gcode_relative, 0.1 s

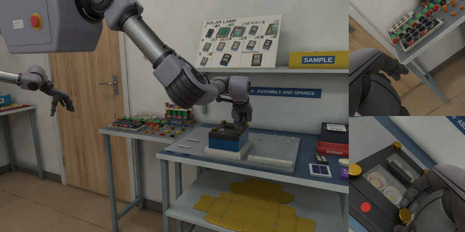R 458 -489 128, 0 -1 -100, 99 16 0, 27, tips 15 26 124, 22 68 125, 5 68 125, -11 40 66, -27 38 59. L 274 359 178, 0 0 -100, -100 0 0, 96, tips 15 12 123, 26 -105 124, 5 -106 125, -16 -106 122, -40 -102 103. Base. Camera -596 -771 451, 85 47 -23, 48 -88 -3

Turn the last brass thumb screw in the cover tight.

T1 G91 G1 X0.0 Y-0.5 Z-0.3 A0.1 B0.2 C10.8 S27.0
